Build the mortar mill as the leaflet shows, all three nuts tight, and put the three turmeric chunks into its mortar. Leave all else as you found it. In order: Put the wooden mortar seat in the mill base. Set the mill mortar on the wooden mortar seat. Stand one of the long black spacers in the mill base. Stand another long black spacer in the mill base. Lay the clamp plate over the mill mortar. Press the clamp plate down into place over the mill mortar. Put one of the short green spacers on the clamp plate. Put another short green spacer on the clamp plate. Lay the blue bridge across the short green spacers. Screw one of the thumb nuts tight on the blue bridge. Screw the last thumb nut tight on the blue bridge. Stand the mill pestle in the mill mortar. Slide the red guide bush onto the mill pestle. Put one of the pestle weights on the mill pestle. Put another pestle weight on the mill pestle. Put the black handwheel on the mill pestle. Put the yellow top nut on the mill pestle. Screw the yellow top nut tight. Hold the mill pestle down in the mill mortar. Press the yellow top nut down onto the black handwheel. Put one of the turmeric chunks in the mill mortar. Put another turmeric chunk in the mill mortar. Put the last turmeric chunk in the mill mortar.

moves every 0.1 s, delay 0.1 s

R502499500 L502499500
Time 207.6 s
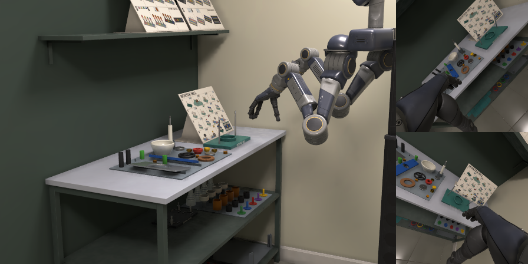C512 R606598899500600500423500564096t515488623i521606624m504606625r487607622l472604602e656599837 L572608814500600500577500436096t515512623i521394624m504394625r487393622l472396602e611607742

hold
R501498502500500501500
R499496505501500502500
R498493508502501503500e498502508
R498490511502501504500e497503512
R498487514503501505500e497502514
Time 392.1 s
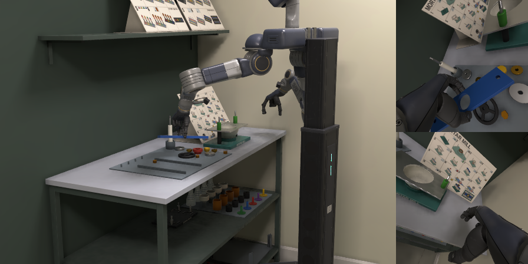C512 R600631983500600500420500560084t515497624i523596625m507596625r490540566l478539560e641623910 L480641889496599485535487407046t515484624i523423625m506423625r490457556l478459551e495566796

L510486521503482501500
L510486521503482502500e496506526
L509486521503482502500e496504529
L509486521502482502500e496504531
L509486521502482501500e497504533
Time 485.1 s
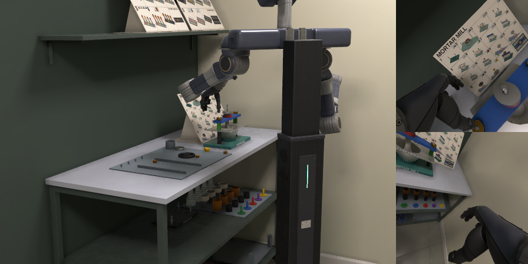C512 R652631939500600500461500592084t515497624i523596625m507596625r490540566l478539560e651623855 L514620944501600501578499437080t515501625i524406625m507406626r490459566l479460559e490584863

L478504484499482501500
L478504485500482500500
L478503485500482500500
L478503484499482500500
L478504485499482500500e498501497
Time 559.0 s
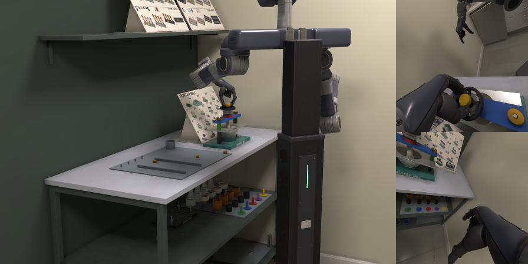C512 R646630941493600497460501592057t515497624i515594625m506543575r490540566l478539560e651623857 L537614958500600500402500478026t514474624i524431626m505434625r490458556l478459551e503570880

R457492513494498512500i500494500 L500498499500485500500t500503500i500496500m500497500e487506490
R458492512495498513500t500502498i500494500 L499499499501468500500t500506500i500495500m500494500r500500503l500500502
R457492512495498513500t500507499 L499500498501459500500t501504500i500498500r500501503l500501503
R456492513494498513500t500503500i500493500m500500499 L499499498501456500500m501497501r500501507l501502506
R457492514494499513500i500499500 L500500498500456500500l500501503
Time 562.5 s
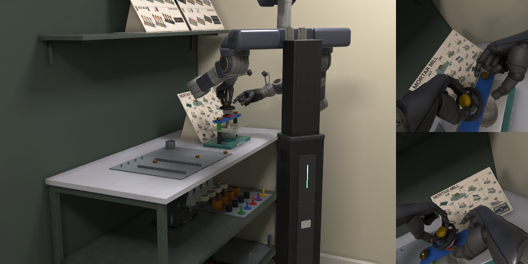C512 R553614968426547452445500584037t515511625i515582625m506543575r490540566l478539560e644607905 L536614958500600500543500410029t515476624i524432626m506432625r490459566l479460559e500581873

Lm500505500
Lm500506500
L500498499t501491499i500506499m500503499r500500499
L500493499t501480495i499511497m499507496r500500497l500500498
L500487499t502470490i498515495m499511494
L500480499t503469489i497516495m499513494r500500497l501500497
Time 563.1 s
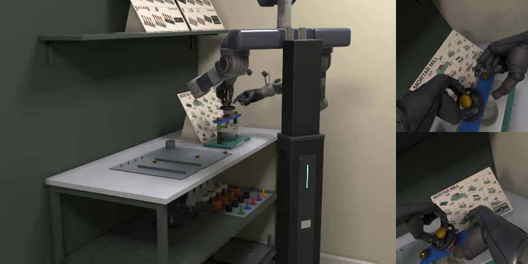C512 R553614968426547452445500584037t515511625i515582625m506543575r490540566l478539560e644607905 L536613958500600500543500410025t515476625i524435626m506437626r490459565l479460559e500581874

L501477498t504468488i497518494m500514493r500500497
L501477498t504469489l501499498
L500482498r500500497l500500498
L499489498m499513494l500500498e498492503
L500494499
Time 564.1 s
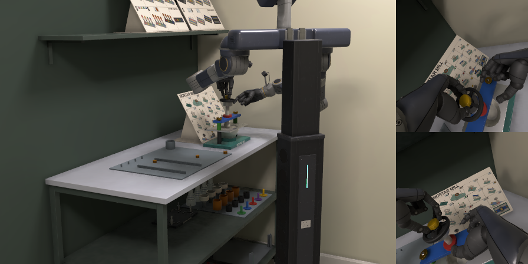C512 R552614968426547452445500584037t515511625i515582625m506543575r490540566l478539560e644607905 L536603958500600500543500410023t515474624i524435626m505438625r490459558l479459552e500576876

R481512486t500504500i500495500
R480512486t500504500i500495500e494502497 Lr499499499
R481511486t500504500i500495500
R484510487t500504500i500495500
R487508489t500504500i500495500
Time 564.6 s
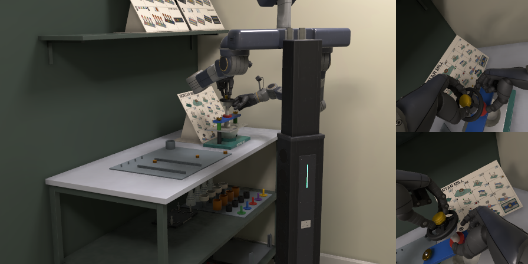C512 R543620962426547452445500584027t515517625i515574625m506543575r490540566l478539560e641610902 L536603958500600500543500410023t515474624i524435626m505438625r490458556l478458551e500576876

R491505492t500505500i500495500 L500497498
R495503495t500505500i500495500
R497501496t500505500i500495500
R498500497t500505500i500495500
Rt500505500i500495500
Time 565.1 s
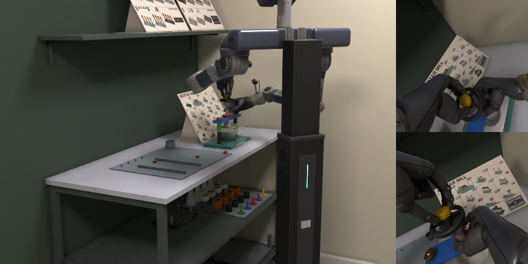C512 R538623959426547452445500584017t515523625i515568625m506543575r490540566l478539560e639611901 L536603958500600500543500410023t515474624i524435626m505438625r490458556l478458551e499576876

Rt499505500i500495500
Rt499506500i500495500
Rt499506500i500494500
Rt501506498i501493498m500500499 Li497519493r500499500
Rt502518494i503482493m500500497r500500498l501501498
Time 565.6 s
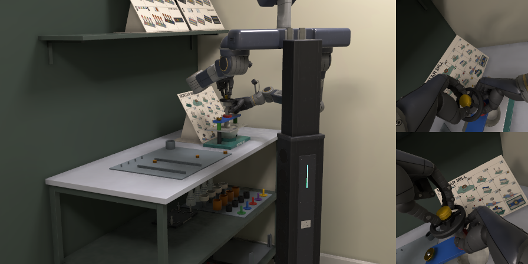C512 R538623959426547452445500584009t515529625i515562626m506543575r490540566l478539560e639611901 L536603958500600500543500410023t515474624i524435626m505438625r490458556l478458551e499576876

Rt504529488i506471486r500500497
Rt504532486i506470485m500500497l501501497
Rt504533486i506469485m500500497r500500497 L500498498500503500500
Rm500500497r500500497l500500498 L500498498500514500500
Rm500500497l500500498 L500497499500527500500
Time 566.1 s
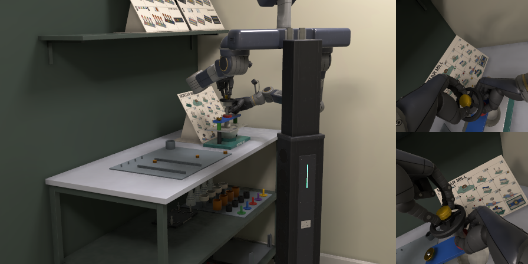C512 R538623959426547452445500584007t515531624i516561625m506544571r490540563l479540557e639611901 L536603958500600500541500409023t515474624i525435626m505438625r490457556l478458551e499576876

Rm500500497r500500497l500500498 L500497498500532500500t502469488m501511495
L501498498500533500500e487502489
Rt503533486m500500497r500501497l500501498 L501498498500534499500
L501497498500532499500t498469488
Rm500500497r500501498l500501498 L502497498501519499500
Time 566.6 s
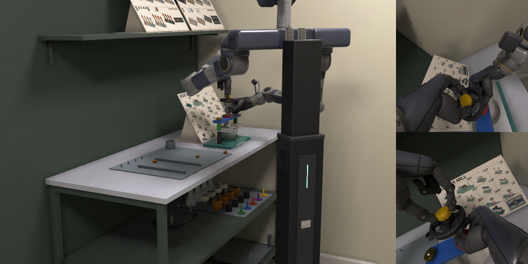C512 R538623959426547452446500584007t516530625i516560625m506544567r490540559l479540554e639611901 L536603958499600499485499401022t519474624i524434626m507439624r490457556l478458551e493577870

L501498498501507500500i496521492m499508496
L501498498
Ri506471486m500501498r500501499l500501499
Lt496470488m500508497
L501498498500502500500
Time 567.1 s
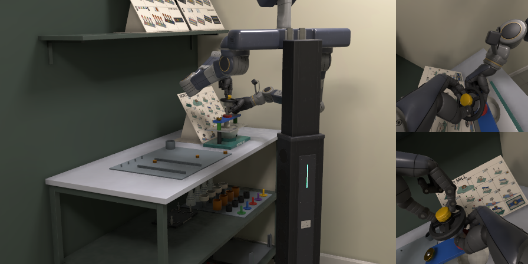C512 R538623959426547452446500584007t516529625i516559625m506544564r490542557l478541552e639611901 L536603958500600500468500405022t518473624i522434626m506440624r490457556l478458551e492578869

L501498498500515500500
L501498498500526500500e501494503
L500497498500519500500
Lt497469488i499524491m500510496
Lt508478491i499519494m499508496
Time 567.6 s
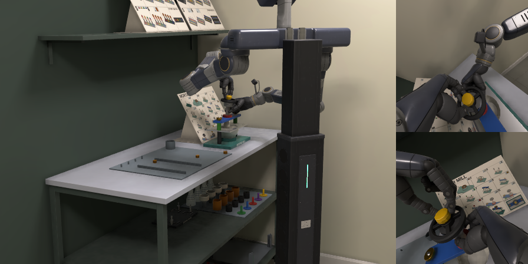C512 R538623959426547452446500584008t513529625i516559625m506545562r490542556l478542551e639611901 L536603959499600500446500416007t509463621i522437625m506446622r490457556l478458551e492576870

L500502498t506490497i500506499m499509496
Rt509534485r499501499 Lt505495499i500503500m500507497
Lt503509506i502489503m501499503r500503510l501503509
Lt502508506i502489503m501499503
Lt502506505m500501502
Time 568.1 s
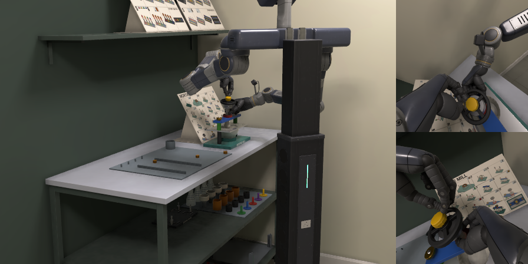C512 R538624958426547452445500584008t511529624i516559625m506545562r490543556l478542551e639611901 L537603958500600500445500417000t513455620i522448623m506445623r490458558l478459552e492576870

Lt502501502m500504500
L501500498t502507501i500500501m500495500
Rt511535486i506473487 L501494499t502521501i500492501m500488500
L501488499501498500500t503532500i500484500m500477500
L501489497502493500500t503533498m500482500
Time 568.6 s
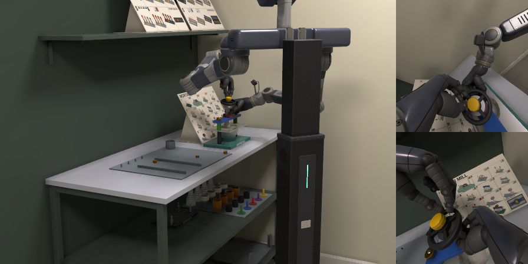C512 R538624958426547451445500583008t511529624i516558625m506545562r490543556l478542551e639611901 L537602958499600500445500417009t514463624i524437626m506441625r490460566l479461560e492576870

Rt511535485 L500494493504488500500t501515499
L501497490505485500500t499500500m500496500
L501498489506483500500t499493501e493507490
R501497498 L502498490506483500500t499493501
L502498491506484500500
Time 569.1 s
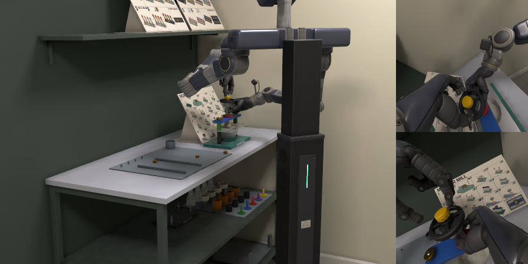C512 R538624959426547452445500584008t515530625i516560625m506545562r490543556l478542551e639611901 L537599956499600507465507406050t515487624i524423625m507423625r490460566l479461560e489578866

L502499492505486500500
L502499493504488500500
L502499494503492500500
L501499495502495500500
L500499497
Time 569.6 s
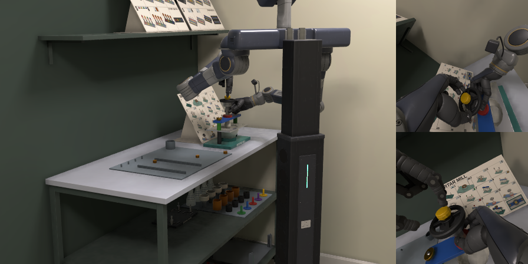C512 R538624959426547452445500584007t516530624i515560625m506545562r490543556l478542551e639611901 L538599953496599516489515402046t515483624i524422625m507423625r490460566l479461560e489582863

hold
hold
L500500504496500500500t500498500i500501500m500501500
L499500509493500499500t501491499i499505500m500505499r500500499l500500499
L499500511491500498500t500497500i500502500m500502500r501500500l500499500
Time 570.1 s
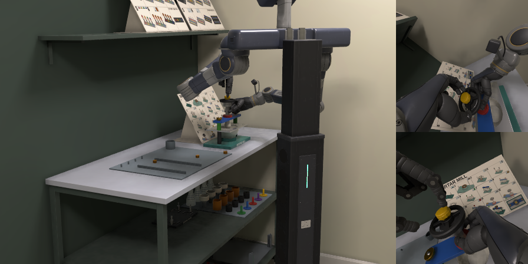C512 R538624959426547452445500584007t516530624i515560625m506545562r490543556l478542551e639611901 L537599953496599514491514401046t515483624i524423625m507423625r490460566l479461560e490582865

L499501511491500498500t500490498i499506499m500506499r500500498l500499498
L499504509493500498500t499503500i501500500m500500501r500500501l500500501
L499507504496500499500i500499500
L499508500
L500508498i500499500m500499500e499501499
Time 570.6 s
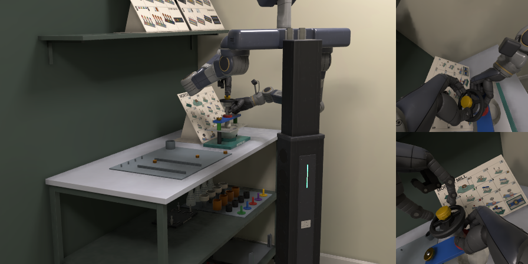C512 R538624959426547452445500584007t516530624i515560625m506545562r490543556l478542551e639611901 L537601958499600500492500400037t515478624i524426625m507427626r490460566l478461560e493577871

L500505498
Rt506534485i506471485
hold
hold
Lt500496500i500504500m500506499
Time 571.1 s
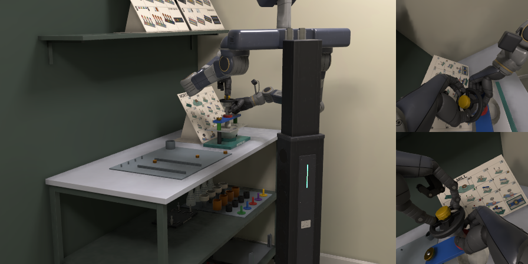C512 R538624959426547452445500584007t516530624i516560625m506545562r490543556l478542551e639611901 L536604958499600500492500400040t515481624i524425625m507426626r490460566l478461560e493578870

L500500498
Lt500496500i500504500m500505500
Lt500497500i500504500m500504500
L501499499t500497500i500504500m500504500
Lt500497500i500504500m500505500
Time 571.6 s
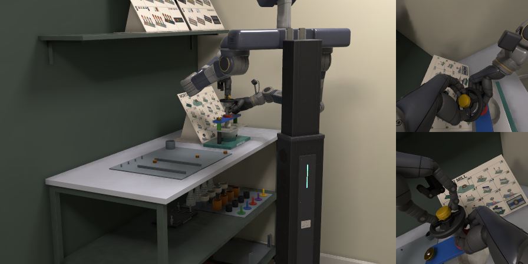C512 R538624959426547452445500584007t516530624i516560625m506545562r490543556l478542551e639611901 L536604958499600500492500400031t515477624i524430625m507432625r490460566l478461560e493578870

Lt500501500i500504500m499500500
L500498498i500504500m500499500
Lt501495499i499502499m500503499l500500499
Lt502482496i499506498m500509497r500500497l501500498
Lt502479495i499507498m500510497l501500497
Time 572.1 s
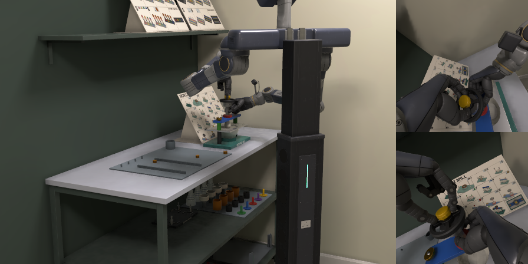C512 R538624959426547452445500584007t516530624i516560625m506545562r490543556l478542551e639611901 L536604958499600500492500400028t515477624i524435625m506434625r490460566l478461560e493578870

Lt502479494i499509497m499510496r500500497
Lt502478494i498510497m499511496r500500497l501500497
Li498512497m499512496r500500497
L501498498t502478493i498511497r500500497l501499498
Lr500500497l500500498
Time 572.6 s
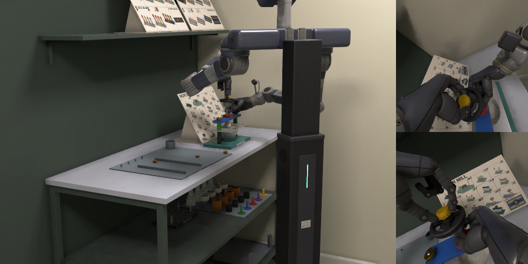C512 R538624959426547452445500584007t516530624i516560625m506545562r490543556l478542551e639611901 L536604958499600500492500400024t515474624i523434625m506435625r490460562l479461556e493578870

hold
Lr500499497l500500498
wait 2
Rt503518494i503484494 Lt501478493m500512495r500499499l500499499
R500499498t499500500i500499500
Rt500498500i500501500
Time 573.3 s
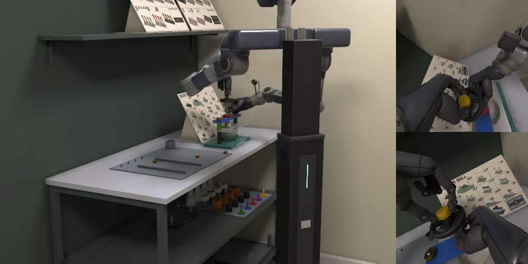C512 R538624959426547452445500584008t516530624i516560625m506545562r490543556l478542551e639611901 L537604958499600500492500400024t515474624i523434625m506436625r490459557l479460552e493578870

R502498499t500497500i499502500 Lt502476493i499512497r499499499l500499499
R510492504t501497500i500503500 Lt502473491i499513496m500514494
R520487511t501494500i500508500m500500502r500499502l500499501 Lt502470489i498515495m500515493r499499499l500499499
R528483516t500489500i500513500m500497504r501497503l501498505 Lt502469488m499516492r500499499
R533481517500500499500t500491500m500500506r500498506l500499503
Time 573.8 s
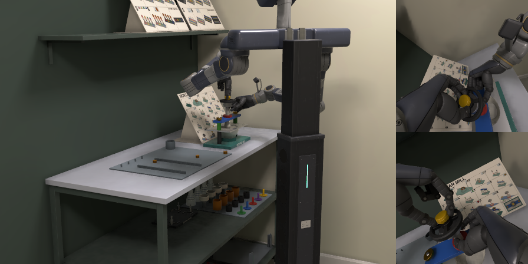C512 R542621961426547452445500584015t515525625i515565626m506545563r490543556l478542551e640610902 L537604958499600500492500400024t515474624i524435625m507436625r490458556l478459551e493578870

R537484510502501495500m500500506r500499504l501498505e518492506
R540489501505502490500t500499500m500500506l501499504 L501498498
R539494493507502486500m500500505r500500502 L501506498
R537497488508502484500m500500504r500500502 L500514498
R536498487509502483500r500500502l500500502 L499516498
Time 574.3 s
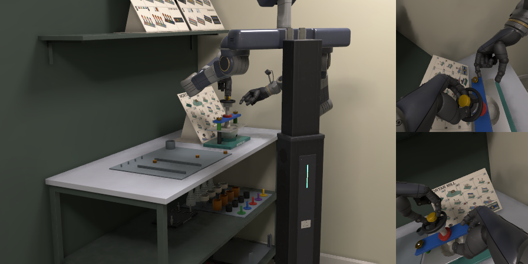C512 R562614966432559458448501585028t515517625i515576626m506543572r490540562l479539558e651609902 L537606958499600500492500400023t514473624i524435625m505436625r490457556l478458551e493579870

R535498487509502483500r500500502 L499515498
R535499487508502484500r500500502 L500512499
R535499487508502484500r500500502 L500507499
R535499487508502483500e516498492 L500502498
R534499486508502483500e516498492
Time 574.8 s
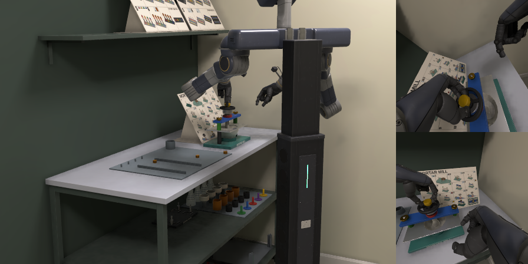C512 R583615960452584473453502588028t515517625i515576626m506544574r490540565l478539560e659610895 L537614959499600500492500400023t514473624i524435625m505436625r490457556l478458551e494583868

R534499487508502483500
R534500488508502483500
R534500488508502484500 L500500499
R533500488508502484500
R529500489507502486500
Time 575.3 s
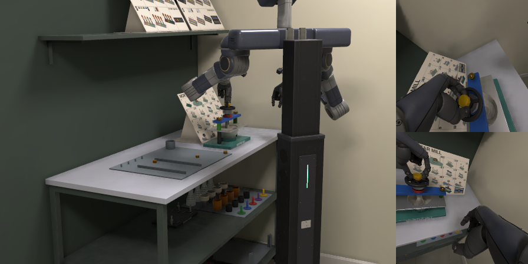C512 R604615955480597489458501591028t515517625i515576626m506544574r490540566l478539560e666611888 L537614958499600500492500400023t514473624i524435625m505436625r490457556l478458551e494583868

R523500491505502489500
R516500493504501492500
R510500495502500494500
R505500497501500497500
hold
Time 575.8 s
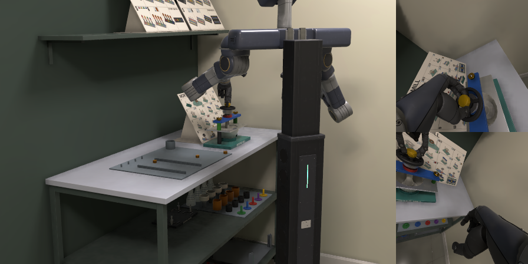C512 R616616951498600499461500592028t515517625i515576626m506544574r490540566l478539560e669612882 L537614958499600500492500400023t514473624i524435625m505436625r490457556l478458551e494583868

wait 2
Lt501484496i499508498m501508497
L500501499t501500500i500501500m500501500
Lt500501500i500498500m500499500
Lt500502500i500497500m499497500
Lt500502500i500496500m500496500
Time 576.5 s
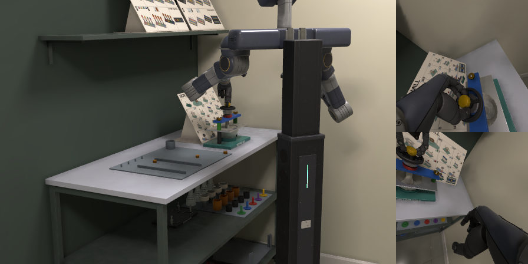C512 R617616951499600500461500592028t515517625i515576626m506544574r490540566l478539560e669612882 L537614958499600500492500400027t514476624i524434625m505435625r490457556l478458551e494583868

L500499499t500507500i500492500m500492500r500501502l500501501
L500494498t501508500i500492500m501491500r500502506l501503503
L500489498t501505500r500501504l501502505
Lr500501503
L500497499r500501505l500500502
